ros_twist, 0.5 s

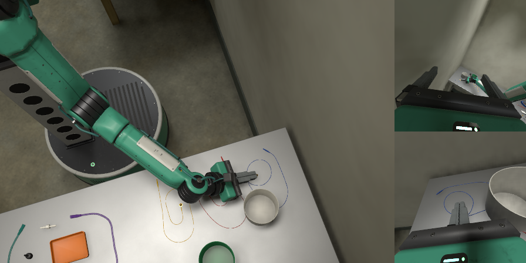R 530 -601 15, 86 4 -51, 5 -100 -1, 1. L 545 89 535, 28 -95 -10, -93 -29 21, 110. Camera 399 -894 1246, 1 37 -93, 96 -27 -10

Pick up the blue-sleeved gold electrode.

right_twist: {linear: {x: 0.001, y: 0.001, z: 0.063}, angular: {x: 0.00, y: 0.00, z: 0.00}}
right_gripper: {position: 0.000}
left_twist: {linear: {x: 0.000, y: 0.000, z: 0.000}, angular: {x: 0.00, y: 0.00, z: 0.00}}
left_gripper: {position: 0.110}
